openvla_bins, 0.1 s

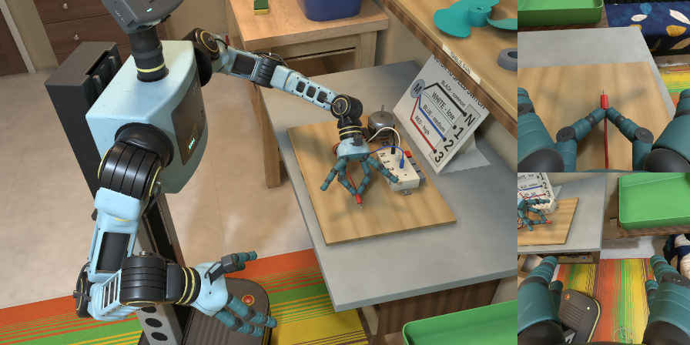R -9 216 864, 76 23 61, 26 76 -60, 112, tips 19 -66 131, 19 66 131, -19 66 131, -19 -66 131. L 260 43 1252, 11 98 -18, -99 11 0, 112, tips 19 92 115, 19 -92 115, -19 -5 129, -19 10 130. Base. Camera 947, -8 -75 -66

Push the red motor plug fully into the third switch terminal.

128 128 128 128 128 128 255 128 128 128 128 128 128 128 128 128 128 128 128 130 126 126 138 130 131 255 128 128 128 128 128 128 128 128 128 128 128 128 128 128 128
